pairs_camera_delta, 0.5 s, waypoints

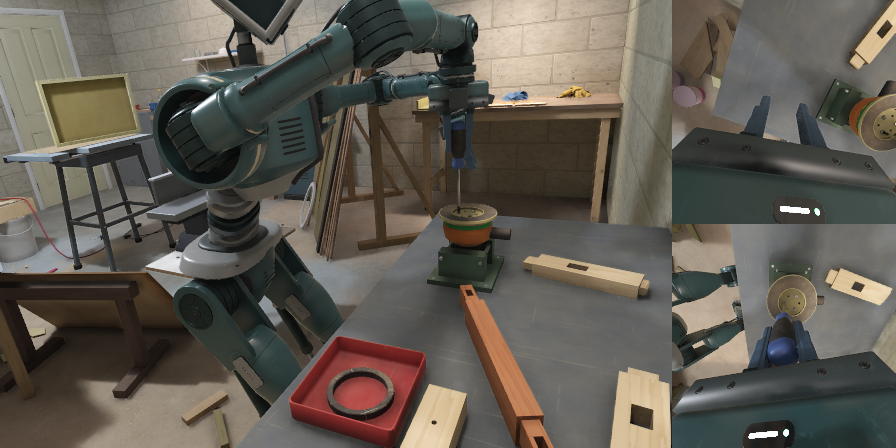R 248 -161 894, 11 93 34, 97 -3 -22, 28. L 340 -156 1106, 39 89 24, -31 37 -88, 38. Base. Camera 1227, -10 -93 -34

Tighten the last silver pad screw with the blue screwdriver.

R: rotation rx=+0.6 ry=+4.8 rz=+2.4 grip=-27 | L: position x=+1 y=+0 z=+0 rotation rx=+0.0 ry=+0.0 rz=+0.1 | base forward=+0 left=+0 turn_left=+0.0
